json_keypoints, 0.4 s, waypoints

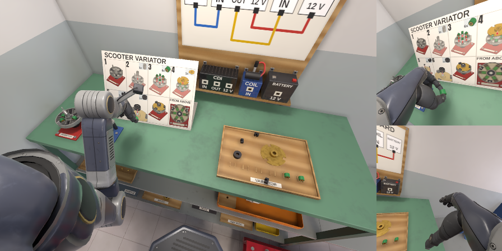R 338 -409 1130, 46 15 -87, 81 -46 36, 96, tips 15 -12 123, 21 106 124, 4 106 125, -13 107 122, -28 104 102. L 435 347 947, 17 -19 -97, -73 -68 1, 3, tips 16 -34 124, 17 -57 125, 7 -45 63, -10 -43 56, -22 -42 51. Base. Head 18 52. Camera 104 23 1423, 59 19 -78, 31 -95 0
{"right": {"points": [282.7, -427.0, 1234.7, 291.2, -382.7, 1109.3, 385.7, -435.9, 1150.6], "thumb": [15.0, -12.1, 123.1], "index": [21.1, 105.7, 124.2], "middle": [4.0, 106.3, 125.3], "ring": [-12.5, 106.7, 121.6], "little": [-28.1, 104.4, 102.2]}, "left": {"points": [414.0, 369.5, 1063.0, 426.3, 338.9, 947.0, 442.8, 354.3, 946.9], "thumb": [16.0, -33.5, 124.3], "index": [16.7, -57.0, 125.3], "middle": [6.5, -45.1, 62.7], "ring": [-9.7, -43.5, 55.5], "little": [-22.1, -41.9, 51.0]}, "base": [0.0, 0.0, 0.000], "head": [0.315, 0.900]}

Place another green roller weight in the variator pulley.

{"right": {"points": [282.7, -426.5, 1235.0, 291.2, -382.3, 1109.5, 385.7, -435.5, 1150.8]}, "left": {"points": [416.2, 505.5, 1067.4, 426.5, 485.1, 949.2, 438.6, 501.1, 949.2], "thumb": [18.1, -48.4, 119.2], "index": [18.7, -42.9, 119.9], "middle": [6.5, -44.6, 62.9], "ring": [-9.8, -43.7, 55.3], "little": [-21.8, -41.9, 51.0]}, "head": [0.313, 0.899]}
